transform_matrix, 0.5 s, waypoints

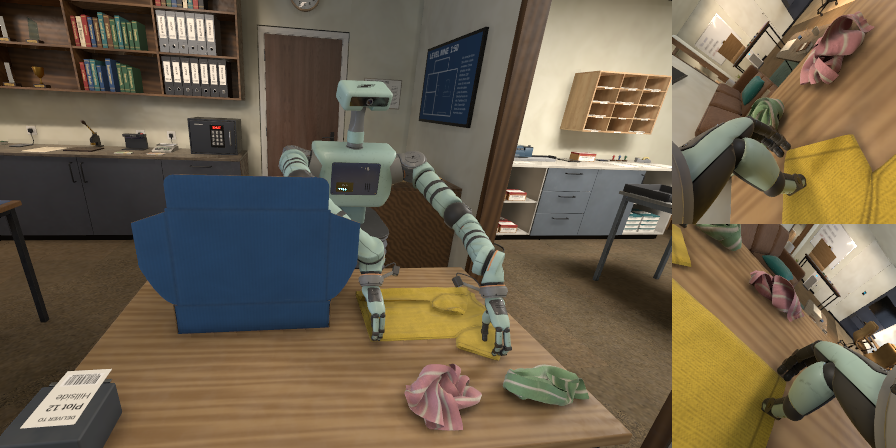R 644 -24 17, 0 1 -100, 100 -7 0, 36, tips 13 15 104, 18 64 105, 4 63 105. L 725 250 25, 0 0 -100, -100 0 0, 36, tips 13 -15 104, 18 -64 106, 3 -63 105. Base. Camera 1315 -241 566, -93 14 -35, 13 99 5
right matrix: 0.073 0.997 -0.002 0.644 0.997 -0.073 0.007 -0.024 0.007 -0.002 -1.000 0.017; gripper: 0.036; thumb: 0.013 0.015 0.104; index: 0.018 0.064 0.105; middle: 0.004 0.063 0.105
left matrix: 0.004 -1.000 -0.003 0.725 -1.000 -0.004 0.000 0.250 0.000 0.003 -1.000 0.025; gripper: 0.036; thumb: 0.013 -0.015 0.104; index: 0.018 -0.064 0.106; middle: 0.003 -0.063 0.105
base: 0.000 0.000 0.000

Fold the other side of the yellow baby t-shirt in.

right matrix: 0.075 0.997 0.000 0.644 0.997 -0.075 0.008 -0.025 0.008 0.000 -1.000 0.015; middle: 0.004 0.064 0.105
left matrix: 0.004 -1.000 0.001 0.725 -1.000 -0.004 0.001 0.249 -0.001 -0.001 -1.000 0.015; middle: 0.004 -0.064 0.105
